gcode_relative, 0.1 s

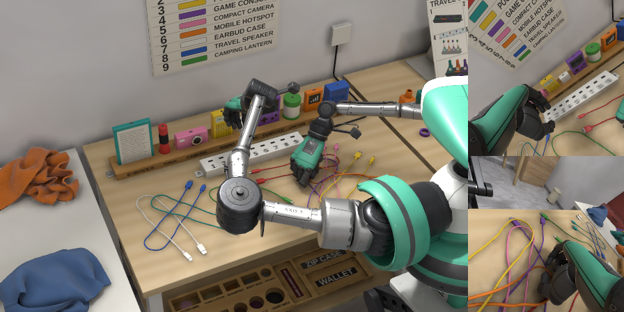R 507 111 -2, 0 -1 -100, -51 86 -1, 7, tips 17 31 106, 18 63 108, 6 43 74, -10 40 66, -22 39 60. L 588 277 195, 0 1 -100, -100 0 0, 24, tips 15 -28 124, 21 -66 126, 4 -67 125, -12 -67 122, -28 -69 109. Base. Camera -632 865 1324, 67 -30 -67, -41 -91 1

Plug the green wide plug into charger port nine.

T1 G91 G1 X0.3 Y0.1 Z-1.6 A0.0 B0.0 C0.0 S1.7
T1 M100 (thumb) -0.1 5.3 0.3
T1 M100 (index) 0.1 -5.1 0.0
T2 G91 G1 X0.0 Y0.0 Z0.0 A0.0 B0.0 C0.0 S24.2
